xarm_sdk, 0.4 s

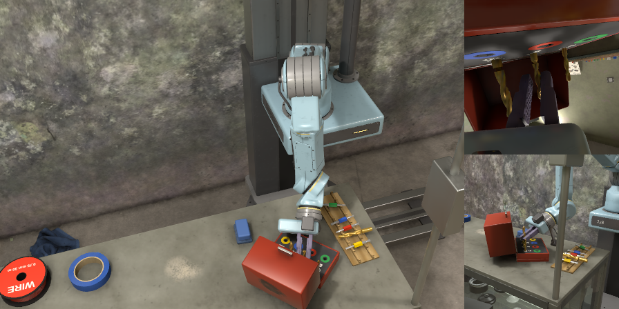R 571 -194 69, 78 -35 -53, 41 91 1, 13. Camera 1367 -521 1250, -71 14 -69, 25 96 -7
arm.set_servo_cartesian([571.1, -194.2, 69.5, 179.4, 58.2, 155.1])
arm.set_gripper_position(148)

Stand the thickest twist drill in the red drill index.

arm.set_servo_cartesian([554.4, -180.9, 95.8, 176.9, 56.1, 151.9])
